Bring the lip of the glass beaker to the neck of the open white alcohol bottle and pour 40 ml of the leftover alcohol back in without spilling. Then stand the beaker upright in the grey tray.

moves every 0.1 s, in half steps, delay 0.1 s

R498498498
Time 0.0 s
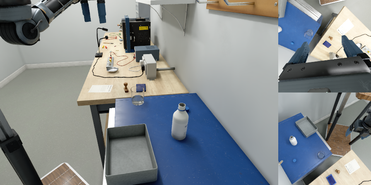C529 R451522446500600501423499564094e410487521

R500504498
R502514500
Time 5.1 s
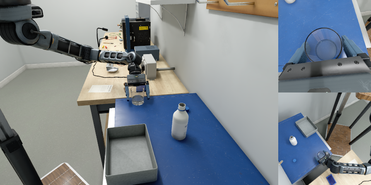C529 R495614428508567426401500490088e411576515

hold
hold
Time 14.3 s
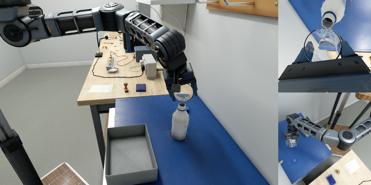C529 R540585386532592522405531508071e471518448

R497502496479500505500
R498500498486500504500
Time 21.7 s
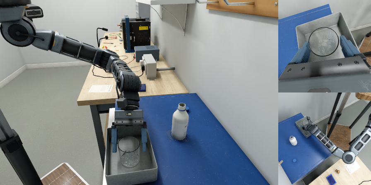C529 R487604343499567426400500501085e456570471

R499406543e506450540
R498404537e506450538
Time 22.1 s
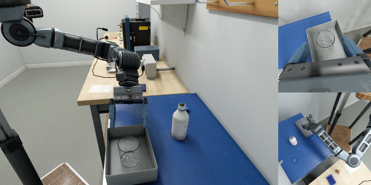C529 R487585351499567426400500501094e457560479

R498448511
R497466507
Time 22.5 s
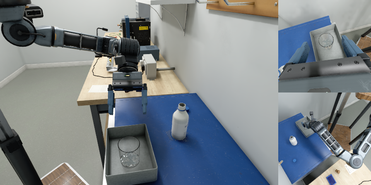C529 R487578353499567426400500501094e458556480

R498498498
hold
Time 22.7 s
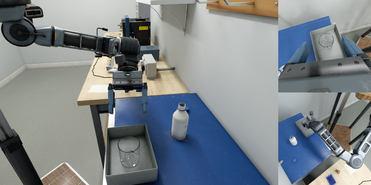C529 R487578353499567426400500501094e458556480

hold
hold
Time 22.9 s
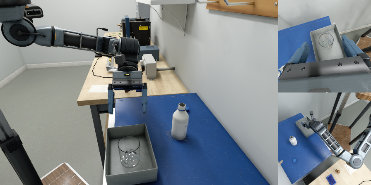C529 R487578353499567426400500501094e458556480

hold
R500498498
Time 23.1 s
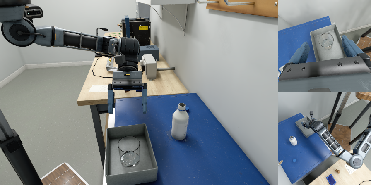C529 R487578353499567426400500501094e458556480

hold
hold
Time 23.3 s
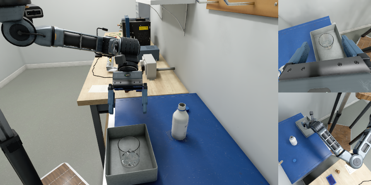C529 R488578353499567426400500501094e458556480

hold
hold
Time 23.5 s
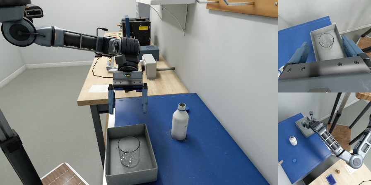C529 R487578353499567426400500501094e458556480

R498498498
hold
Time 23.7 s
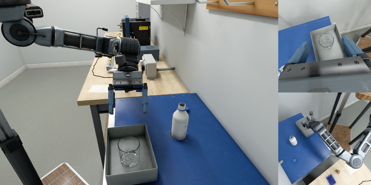C529 R487578353499567426400500501094e458556480

hold
hold
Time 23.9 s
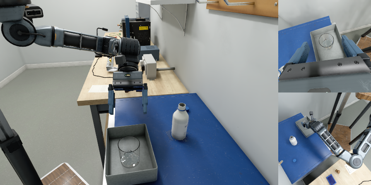C529 R488578353499567426400500501094e458556479

hold
hold
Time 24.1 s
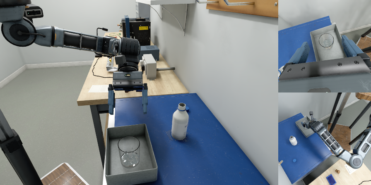C529 R488578353499567426400500501094e458556479

hold
hold
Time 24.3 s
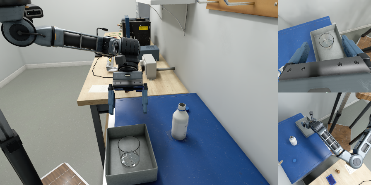C529 R488578353499567426400500501094e458556479

hold
hold
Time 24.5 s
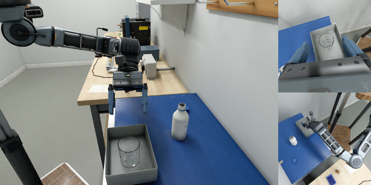C529 R488578353499567426400500501094e458556479

hold
hold
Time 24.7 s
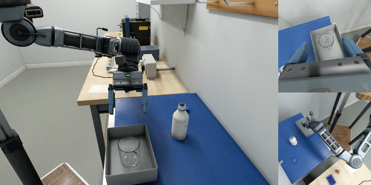C529 R488578353499567426400500501094e458556479

done
